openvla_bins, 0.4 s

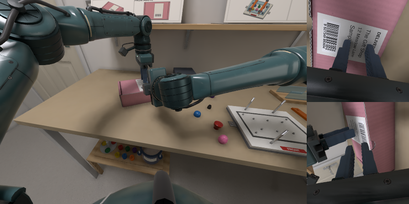R -13 -65 407, -28 -21 94, 14 96 25, 14. L -45 -115 504, -1 77 63, -33 -60 73, 27. Base. Camera 308, 0 -79 -62

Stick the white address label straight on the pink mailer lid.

136 123 94 128 128 128 33 136 152 119 128 128 128 63 128 128 128
